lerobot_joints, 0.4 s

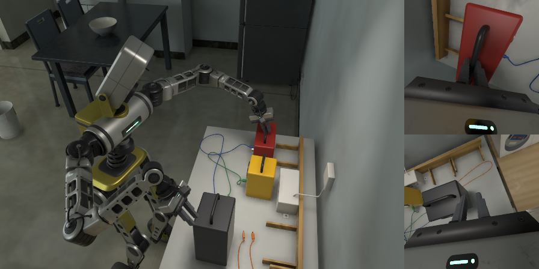R joints 76 48 -51 109 -116 95 41, 526 -216 363, 57 8 -82, 15 -99 0, 21. L joints 82 73 -90 80 -103 66 -62, 505 517 178, 31 15 -94, -90 -28 -34, 12. Torso joints 454. Base. Camera 890 -724 1274, -40 64 -66, 86 50 -3
{"right_j1.pos": 76.3, "right_j2.pos": 48.3, "right_j3.pos": -51.1, "right_j4.pos": 109.0, "right_j5.pos": -115.6, "right_j6.pos": 94.6, "right_j7.pos": 41.0, "right_grip.pos": 19, "left_j1.pos": 82.1, "left_j2.pos": 73.0, "left_j3.pos": -89.8, "left_j4.pos": 80.1, "left_j5.pos": -102.9, "left_j6.pos": 65.9, "left_j7.pos": -61.6, "left_grip.pos": 10, "t1.pos": 454.0, "forward.pos": 0.0, "left.pos": 0.0, "turn_left.pos": 0.0}

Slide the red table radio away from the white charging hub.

{"right_j1.pos": 76.3, "right_j2.pos": 48.2, "right_j3.pos": -51.1, "right_j4.pos": 108.9, "right_j5.pos": -115.7, "right_j6.pos": 94.6, "right_j7.pos": 41.0, "right_grip.pos": 19, "left_j1.pos": 82.1, "left_j2.pos": 72.9, "left_j3.pos": -89.6, "left_j4.pos": 79.9, "left_j5.pos": -102.7, "left_j6.pos": 66.0, "left_j7.pos": -61.8, "left_grip.pos": 37, "t1.pos": 454.3, "forward.pos": -0.1, "left.pos": 0.0, "turn_left.pos": 0.0}
